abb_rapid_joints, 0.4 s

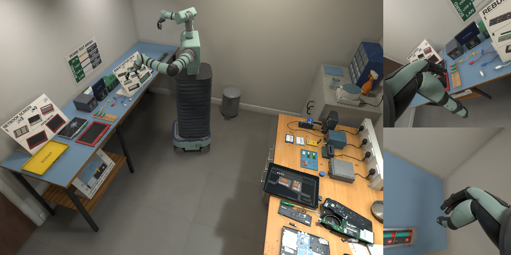R joints -38 89 45 87 91 -83 68, 310 -708 333, 0 0 -100, 58 -82 0, 15, tips 13 26 104, 20 53 105, 5 53 105. L joints 64 90 -53 113 96 -76 66, 477 342 344, 0 0 -100, -100 0 0, 81, tips 13 10 103, 18 -89 104, 3 -89 105. Torso joints 376. Base. Camera 59 2054 1413, -2 -72 -70, -100 5 -2
T_ROB_R: MoveAbsJ [-37.8,89.3,44.6,86.8,91.5,-82.7,67.7], vmax, fine, tool0;
T_ROB_R: g_MoveTo 14.5;
T_ROB_R: Set_thumb [12.5,25.9,104.2];
T_ROB_R: Set_index [20.0,53.2,105.2];
T_ROB_R: Set_middle [5.1,52.9,104.8];
T_ROB_L: MoveAbsJ [63.8,89.9,-53.1,113.0,96.4,-75.7,66.1], vmax, fine, tool0;
T_ROB_L: g_MoveTo 80.6;
T_ROB_L: Set_thumb [12.7,10.3,103.3];
T_ROB_L: Set_index [17.8,-89.0,104.3];
T_ROB_L: Set_middle [3.4,-89.5,105.3];
Set_torso [375.8];
Set_base [0.0,0.0,0.0];

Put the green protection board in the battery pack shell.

T_ROB_R: MoveAbsJ [-37.7,89.4,44.4,86.8,91.5,-82.7,67.8], vmax, fine, tool0;
T_ROB_R: g_MoveTo 14.9;
T_ROB_R: Set_thumb [12.6,25.0,104.5];
T_ROB_R: Set_index [19.2,53.1,105.4];
T_ROB_R: Set_middle [5.1,53.1,104.9];
T_ROB_L: MoveAbsJ [63.7,89.8,-53.1,112.8,96.4,-75.6,66.0], vmax, fine, tool0;
Set_base [31.0,3.7,7.3];
